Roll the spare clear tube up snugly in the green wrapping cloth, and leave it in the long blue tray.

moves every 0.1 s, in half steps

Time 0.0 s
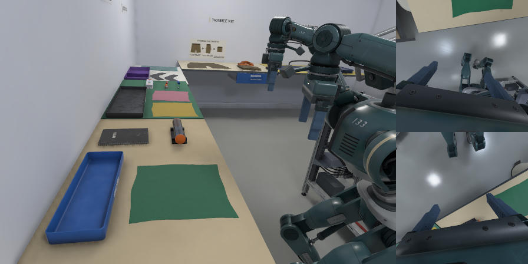C524 R574556481500600501481501402110e634514524 L576559391499600500518500598110e623524335

hold
R500496500 L500496500
R500486500e500486500 L500486500e500486500
R500474500e500472500 L500474500e500472500
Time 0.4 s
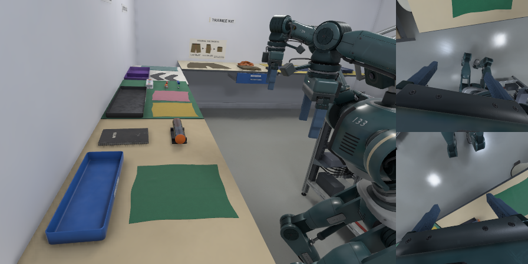C524 R574554481500600501481501402110e634514524 L576557391499600500518500598110e623523335

R500462500e500460500 L500462500e500460500
R500452500e500458498 L500452500e500456502
R500448500e500456498 L500446500e500454504
R500452500e500458498 L500452500e500456502
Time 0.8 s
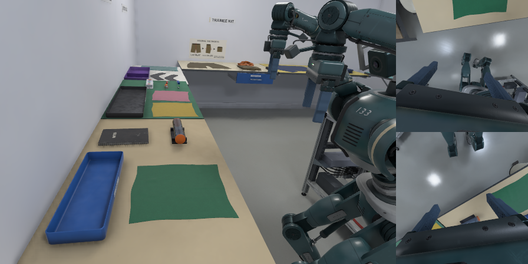C524 R574544481500600501481501402110e634505524 L576547391499600500518500598110e623514335

R500458500e500458500 L500458500e500458500
R500460500e500458500 L500460500e500458500
R500458500e500458500 L500458500e500458500
R500458500e500458500 L500458500e500458500
